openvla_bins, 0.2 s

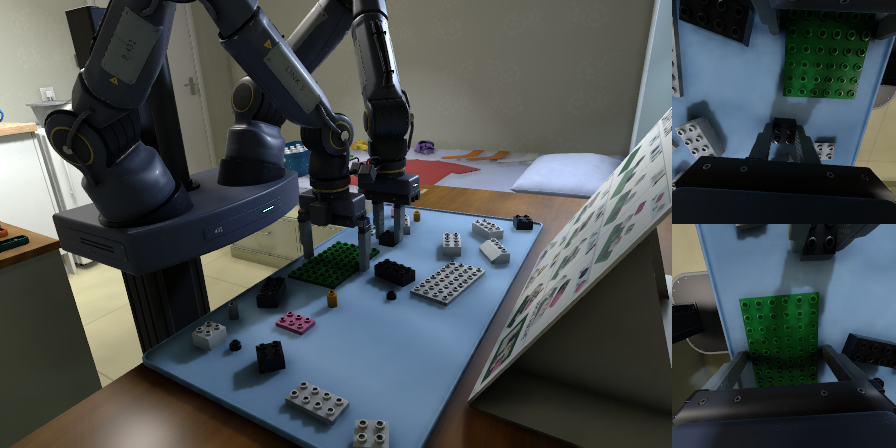R -1 61 784, 6 94 35, 84 14 -53, 110. L 106 20 858, 6 94 35, -81 -15 56, 31. Base. Camera 346, -7 -94 -34

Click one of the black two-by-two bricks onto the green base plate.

128 127 128 128 128 128 255 128 128 128 128 128 128 1 128 128 128
